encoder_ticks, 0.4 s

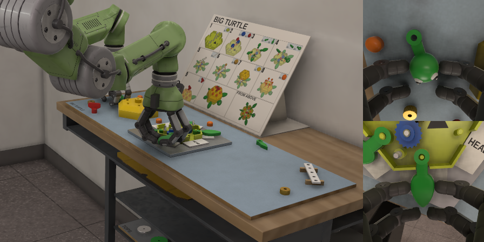R joints -27 -35 74 59 137 123 -135, 390 -43 24, 0 0 -100, 48 -88 0, 27, tips 19 -22 131, 18 21 131, -18 12 128, -18 -12 128. L joints 22 -12 58 52 139 121 -153, 471 351 8, 0 0 -100, -1 -100 0, 33, tips 18 25 130, 18 -24 130, -18 -24 130, -18 24 130. Torso joints 723. Base. Camera -344 -1142 522, 55 77 -31, 82 -57 5
1746,1651,2896,2722,3611,3444,515,27,19,-22,131,18,21,131,-18,12,128,-18,-12,128,2293,1914,2705,2638,3626,3424,304,33,18,25,130,18,-24,130,-18,-24,130,-18,24,130,723,0,0,2048

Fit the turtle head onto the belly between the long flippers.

1772,1667,2924,2734,3553,3539,671,37,19,-26,131,18,26,131,-18,23,130,-18,-24,130,2293,1915,2704,2638,3626,3424,304,33,18,23,130,18,-23,130,-18,-21,130,-18,20,130,723,0,0,2048
